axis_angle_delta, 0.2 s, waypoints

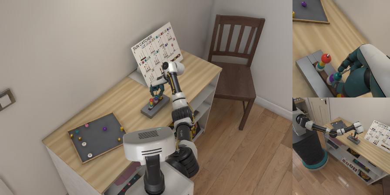R 522 -560 905, -8 12 -99, 83 55 0, 11, tips 16 29 125, 15 65 126, 7 45 63, -10 43 55, -22 42 51. Base. Camera -227 303 2063, 48 -50 -72, -72 -70 0

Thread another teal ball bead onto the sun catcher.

position: 0.0 0.0 0.0; gripper: 1.6; thumb: 0.0 -0.3 0.0; index: 0.0 0.3 0.0; middle: 0.0 -0.3 0.5; ring: 0.0 -0.2 0.4; little: 0.0 -0.1 0.3
base: 0.0 0.0 0.0
